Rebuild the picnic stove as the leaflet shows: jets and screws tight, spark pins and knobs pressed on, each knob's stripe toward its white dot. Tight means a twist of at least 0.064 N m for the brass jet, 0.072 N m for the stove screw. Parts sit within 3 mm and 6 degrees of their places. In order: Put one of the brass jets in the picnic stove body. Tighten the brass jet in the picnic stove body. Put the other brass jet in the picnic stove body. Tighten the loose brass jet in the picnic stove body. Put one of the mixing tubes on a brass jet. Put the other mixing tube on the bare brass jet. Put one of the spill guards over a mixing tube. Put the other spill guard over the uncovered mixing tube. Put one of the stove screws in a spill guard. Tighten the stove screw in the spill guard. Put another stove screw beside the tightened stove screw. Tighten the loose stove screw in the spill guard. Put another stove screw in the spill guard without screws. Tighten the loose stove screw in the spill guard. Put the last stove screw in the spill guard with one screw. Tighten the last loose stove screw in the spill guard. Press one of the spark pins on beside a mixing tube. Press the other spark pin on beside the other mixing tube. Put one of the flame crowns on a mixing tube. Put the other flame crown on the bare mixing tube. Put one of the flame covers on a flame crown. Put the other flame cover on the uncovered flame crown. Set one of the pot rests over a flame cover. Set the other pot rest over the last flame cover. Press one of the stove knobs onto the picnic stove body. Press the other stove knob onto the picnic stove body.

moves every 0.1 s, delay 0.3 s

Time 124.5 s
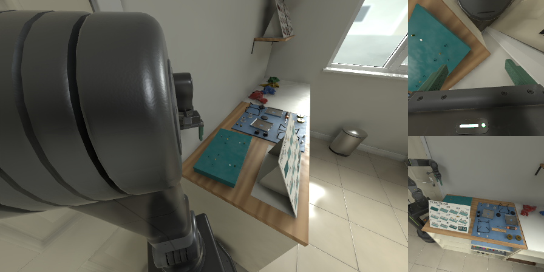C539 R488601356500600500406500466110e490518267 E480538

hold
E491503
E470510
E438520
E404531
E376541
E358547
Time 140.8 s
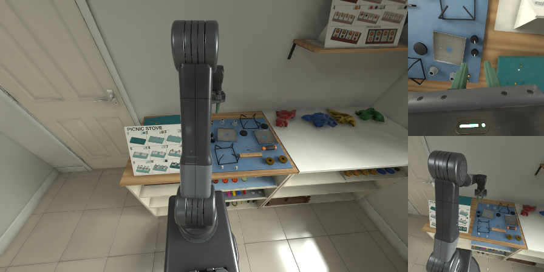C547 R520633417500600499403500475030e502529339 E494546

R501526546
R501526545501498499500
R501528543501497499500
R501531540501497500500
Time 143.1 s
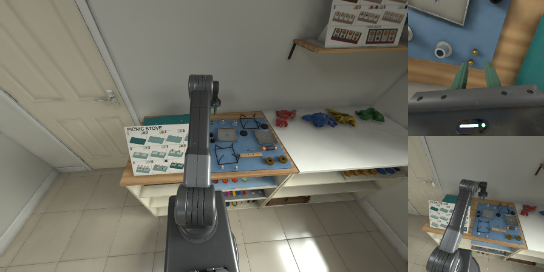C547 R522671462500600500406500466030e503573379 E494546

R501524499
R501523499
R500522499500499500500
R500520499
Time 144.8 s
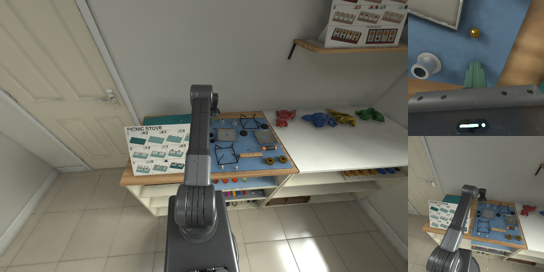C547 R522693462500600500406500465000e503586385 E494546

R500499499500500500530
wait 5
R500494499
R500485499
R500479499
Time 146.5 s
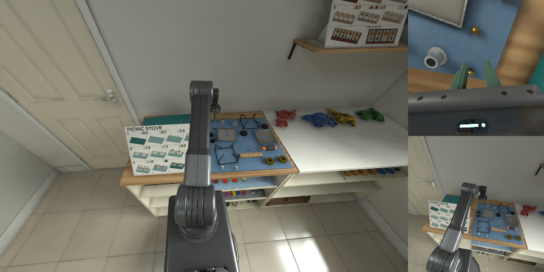C547 R522684462500600499406500465030e503580383 E494546

R501498494500489500500
R501497492501485500500
R502497492501483500500
R502497491500482500500
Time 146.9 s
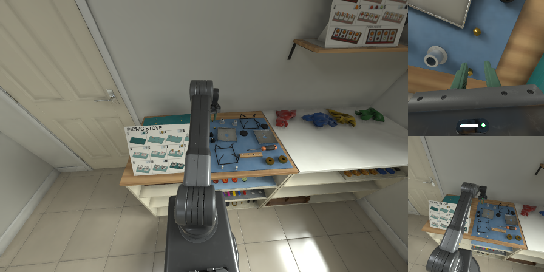C547 R522684461500600499408500460030e503580383 E494546

R502497491500481500500
R502497491500481500500
R502498491500481500500
R502498491500481499500
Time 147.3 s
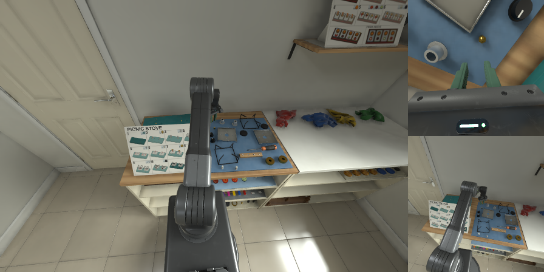C547 R523683458500600500423500437030e504576381 E494546

R502497491500481499500
R501497491500481500500
R502498491500481500500
R502498491500481500500
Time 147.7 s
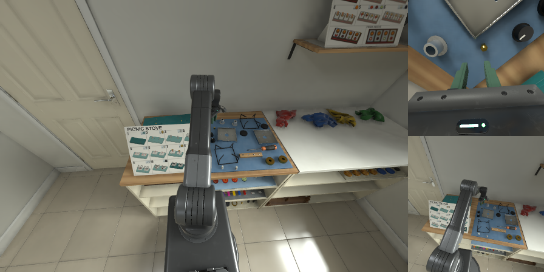C547 R524683454500600500444500417030e504573380 E494546

R502499491500481500500
R502499492500482500500
R502501492500483500500
R501501492500484500500
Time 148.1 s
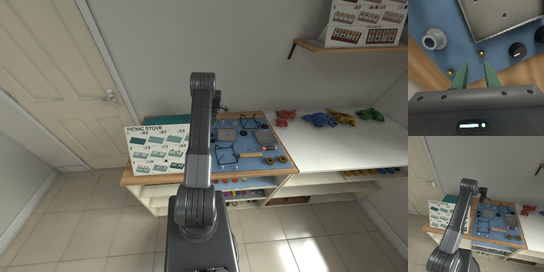C547 R525682451500600500469500405030e505570378 E494546

R501503493500488500500
R501505496501492500500
hold
R500501498500499500500
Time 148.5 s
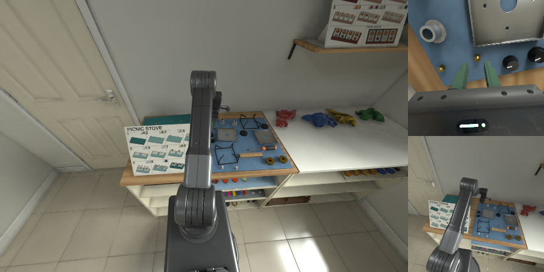C547 R526683448500600500494500400030e506568377 E494546

hold
R499499499
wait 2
R500505499
R500511499
R500515499
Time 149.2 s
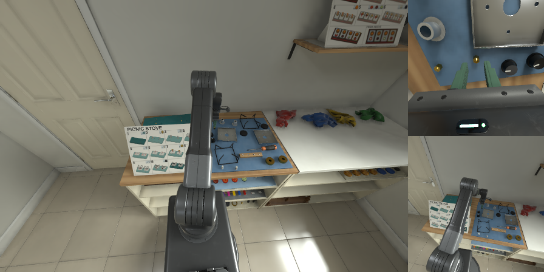C547 R526684448500600500499500400030e506568377 E494546

R499515499
R499513499
R499510499
R500506499
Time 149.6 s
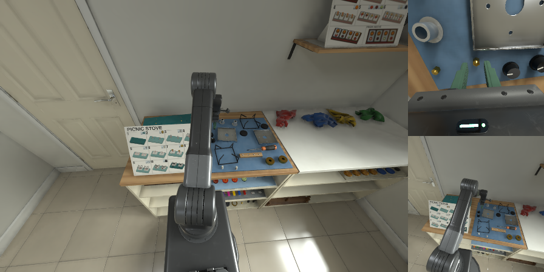C547 R526688448500600500498500400030e506571378 E494546

hold
hold
R500499499500500500470
hold
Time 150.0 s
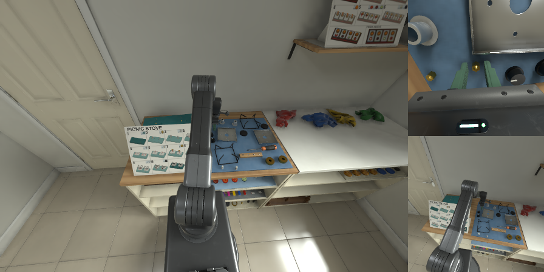C547 R526693447500600500498500400030e506574380 E494546

hold
hold
hold
hold
hold
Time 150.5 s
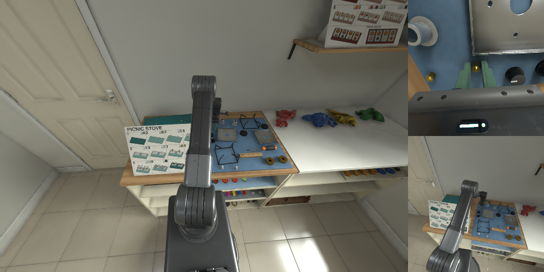C547 R526693447500600500498500400020e506574380 E494546

hold
R499490499
R498480499
R493469499500499500500
R485465499499496500500
R469471500500492500500
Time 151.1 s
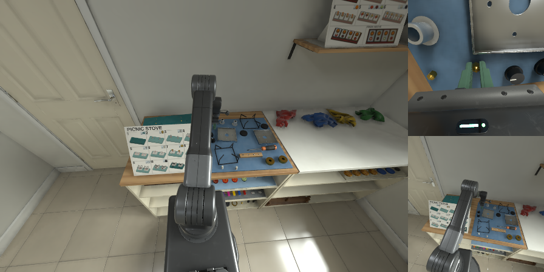C547 R526692447500600500498500400013e506573379 E494546

R455484501500489500500
R447493501500487500500
R446496502500486500500
R447497501500486500500
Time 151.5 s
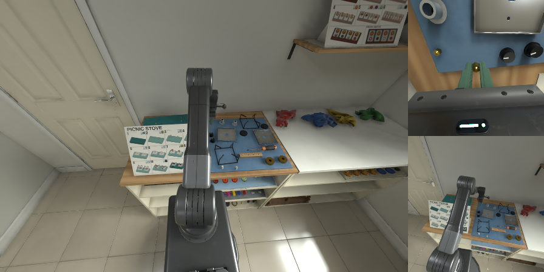C547 R519679448500600500504500400013e502565375 E494546

R447497501500486500500
R447497501500486500500
R447497501500486500500
R447498501500487501500
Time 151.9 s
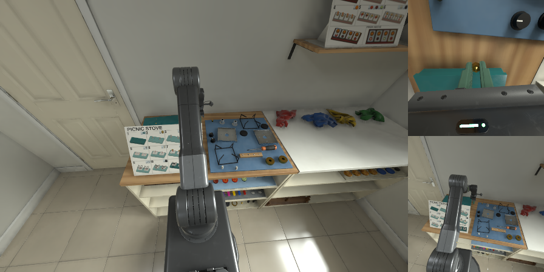C547 R497677449500600500524500403013e490564374 E494546

R447497501500487501500
R447497501500486500500
R447497501500486500500
R448498501500486500500
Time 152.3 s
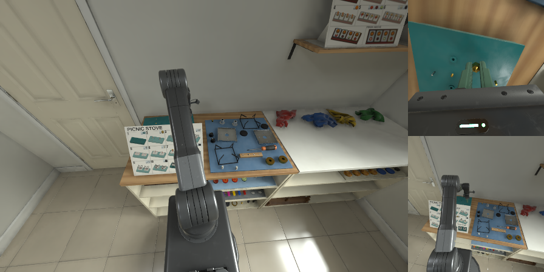C547 R474676449501600500543500410013e477565373 E494546

R448497502500486501500
R448497501500487501500
R448497501500487501500
R448498501500486500500
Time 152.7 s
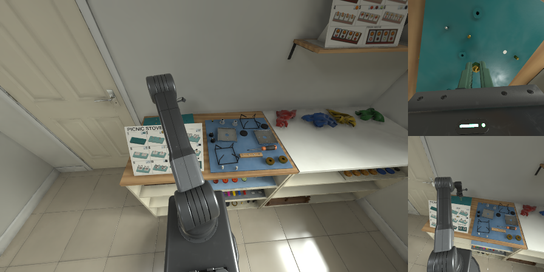C547 R449676450501600500563499422013e465570371 E494546

R448498501500486500500
R451501501500487501500
R457504501501489501500
R472509500501493500500
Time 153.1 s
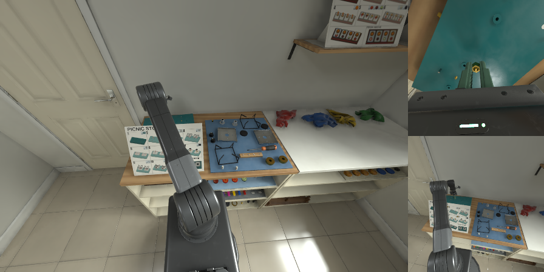C547 R426675451501600499578499437013e454578370 E494546

R486511499500496500500
R496507500
hold
R501499499
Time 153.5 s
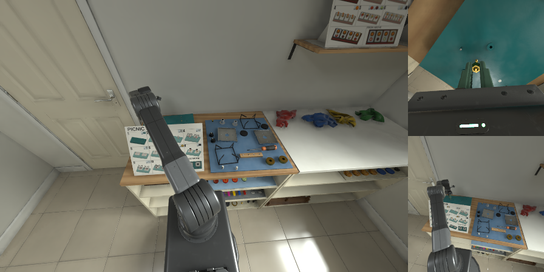C547 R411678451501600500585499448013e445589370 E494546

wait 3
R502499499
hold
R502499499
hold
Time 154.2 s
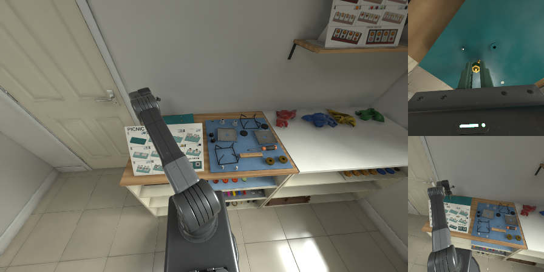C547 R410679452501600500586499449013e444592370 E494546

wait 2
R503500498
R504502498501500501500
R504503498
R504503498
R502503499500499500500
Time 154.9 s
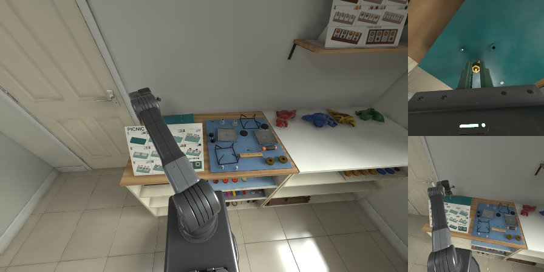C547 R410679451501600500586499449013e444591370 E494546

R501503499
R501504499
R501504499
hold
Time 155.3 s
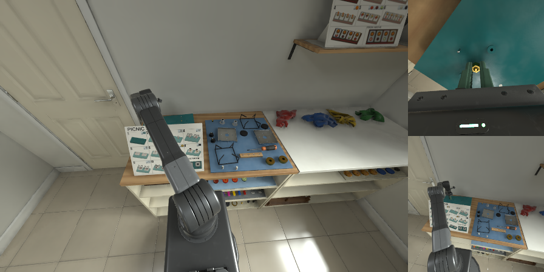C547 R411681451500600500586500449013e445590370 E494546

hold
R501500499500508500500
R501499498500518500500
R501499498500535500500
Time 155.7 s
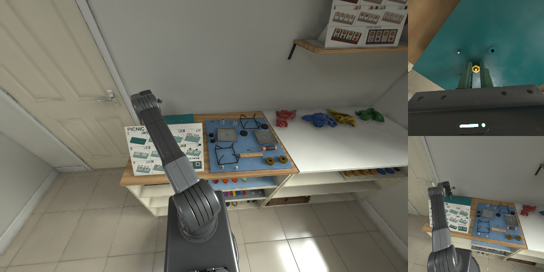C547 R411683451500600500586500449013e444591371 E494546

R501499498500550500500
R501499498500558501500
R501499498500559501500
R501499498500559500500
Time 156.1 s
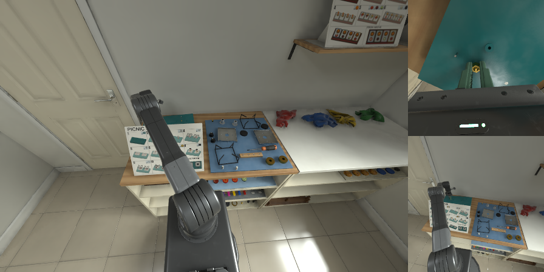C547 R411683451500600500569500428013e444591370 E494546

R501499498499559500500
R501499498499560501500
R501499498500560501500
R501499498500559501500
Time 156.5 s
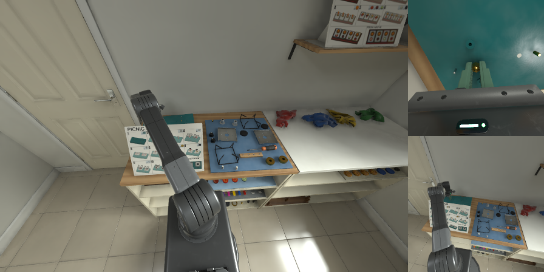C547 R411683451500600501491501400013e444591370 E494546

R501499498499559501500
R501499497499559501500
R501499497499559500500
R501499497499559500500
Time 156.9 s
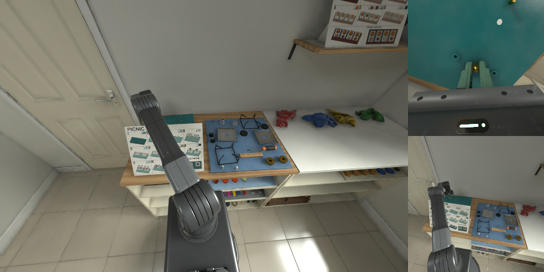C547 R411683451500600501424500435013e444590370 E494546

R501499497500559501500
R501499497500559501500
R500499498499559501500
R500499498499559501500
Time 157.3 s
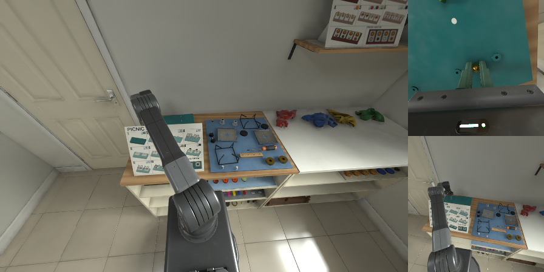C547 R411683451500600501404500527013e444591370 E494546

R500499498500559501500
R500499498500559501500
R500499498500559501500
R500499498500559501500
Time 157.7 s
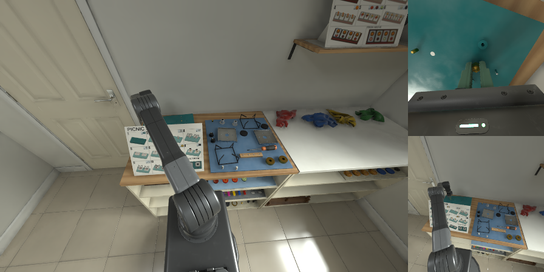C547 R411683451500600500458500591013e444591370 E494546

R500499498500555501500
R500499498500535501500
R501499498500513501500
hold
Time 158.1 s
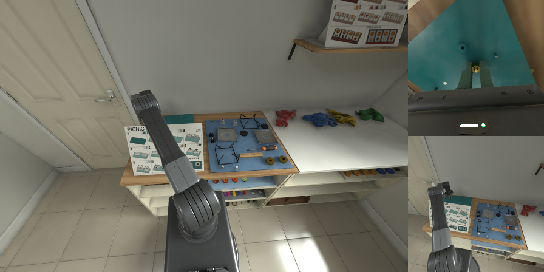C547 R411683451500600500542499591013e444591370 E494546

hold
R500499498500500500515
R500499498500500500510
hold
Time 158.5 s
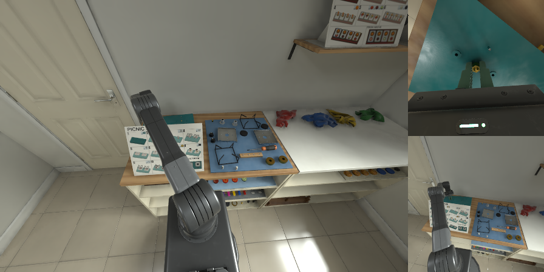C547 R411683451500600501568500573013e444591370 E494546

hold
hold
hold
R502498499500487500500
R501498499500464500500
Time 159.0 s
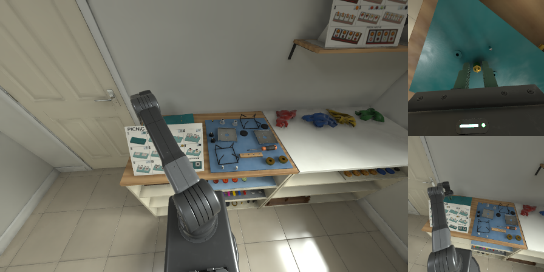C547 R411683451500600501569500573023e444591370 E494546

R501498499500447500500
R501499499500441500500
R501499499500441500500
R501499499500441500500
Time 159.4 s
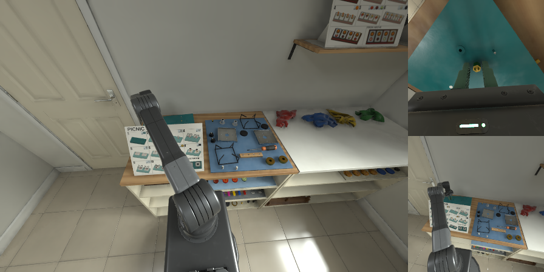C547 R411682451500600500549500587023e444590370 E494546

R501499499500441500500
R501498499500441500500
R501498499500441500500
R501499499500441500500
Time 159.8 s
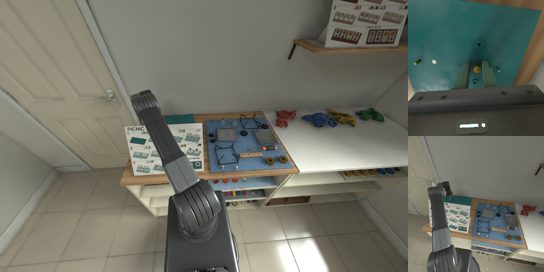C547 R411683451500600500465500594023e444591370 E494546

R501499499501441500500
R501499499501441500500
R501498499500441500500
R501499499500441499500
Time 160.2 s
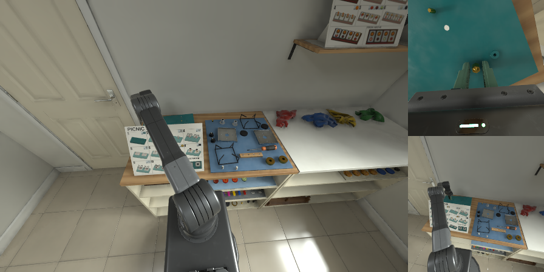C547 R411683451500600500403500523023e444591370 E494546

R501499500500441500500
R501499499500441500500
R502499499501441500500
R501499499501441500500
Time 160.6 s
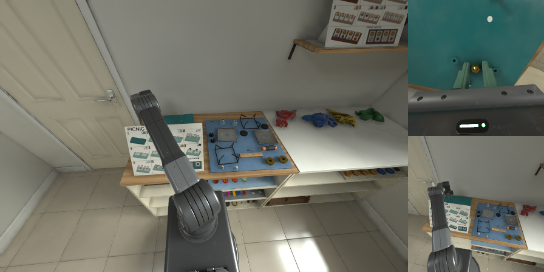C547 R411682451500600500414500450023e444591370 E494546

R501499499500441500500
R501499499500441499500
R501499499501441500500
R501499499501441500500
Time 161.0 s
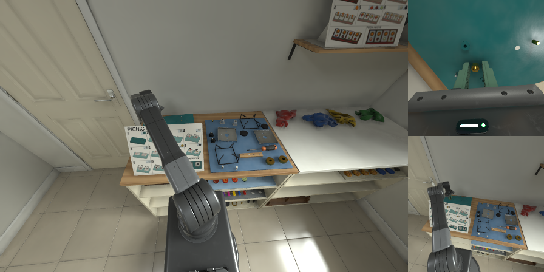C547 R411682451500600500494500400023e444590370 E494546

R501499499500441500500
R501499499500441500500
R501499499500454500487
R501498499501477500500
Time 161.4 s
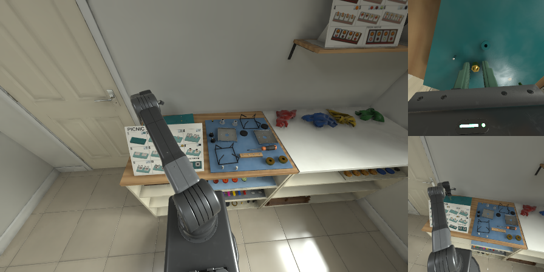C547 R411683451500600500572500431023e444590370 E494546

hold
hold
hold
hold
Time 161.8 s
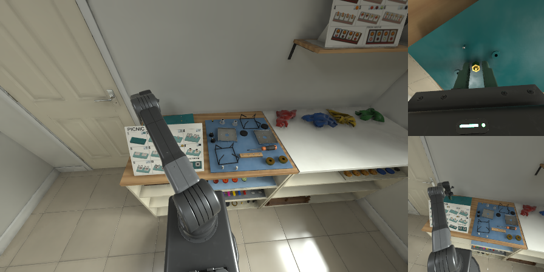C547 R411683451500600500597500477023e444591370 E494546

R501499499500513500500
R501499499500536500496
R501499499500553501500
R501499499500558501500
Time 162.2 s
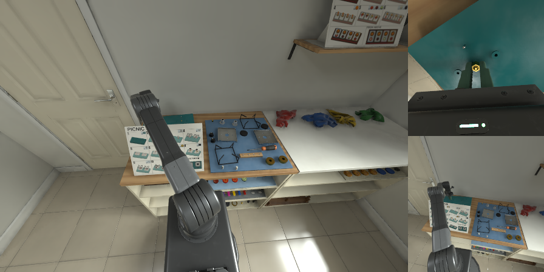C547 R411682451500600501597500475013e444590370 E494546

R502499499499559501500
R502499499499559500500
R502499498499559500500
R502499498500559500500
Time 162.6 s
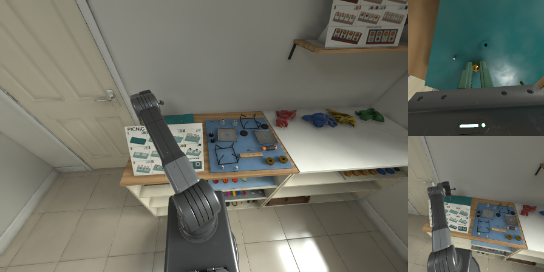C547 R411682451500600501553501416013e444590370 E494546

R502499498499559500500
R502499497499559500500
R502499497499559500500
R502499497499559501500
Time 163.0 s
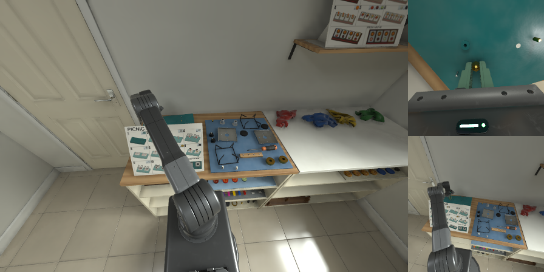C547 R411682451500600501470501405013e444590370 E494546

R502499497499559501500
R502499496499559500500
R501499496499560500500
R501499496499560501500
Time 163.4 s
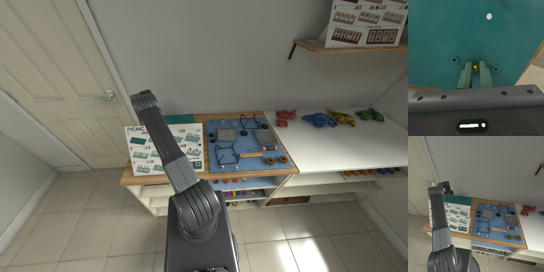C547 R411683451500600501412500452013e445591370 E494546

R501499496499559501500
R500499496499558501500
R500499497499559501500
R500499497499559501500
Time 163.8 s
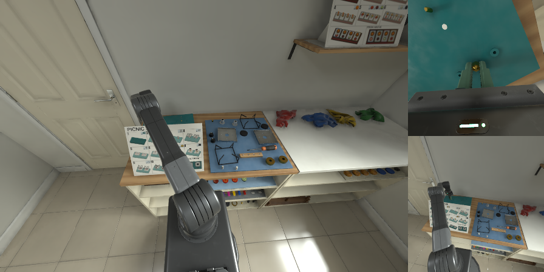C547 R411683451500600501412499547013e444590370 E494546

R500499497499559501500
R499499497499559501500
R499499498500559501500
R499499498500559501500
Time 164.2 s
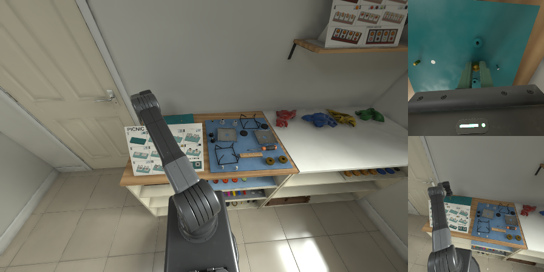C547 R412683451500600501479499598013e444591370 E494546

R499499498500546501500
R499499499500523501500
hold
hold
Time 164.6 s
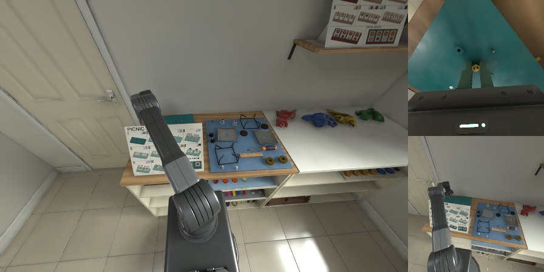C547 R412683451500600500552499585013e444591370 E494546

R501499499500500500500
hold
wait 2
R501499499500500500514
R501499499500500500510
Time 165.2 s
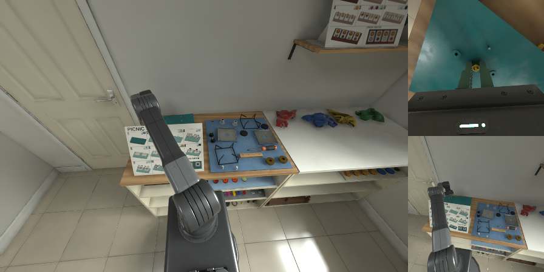C547 R412683451500600500569500572013e444591370 E494546

hold
hold
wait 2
R501499499500498500500
R500499499500480501500
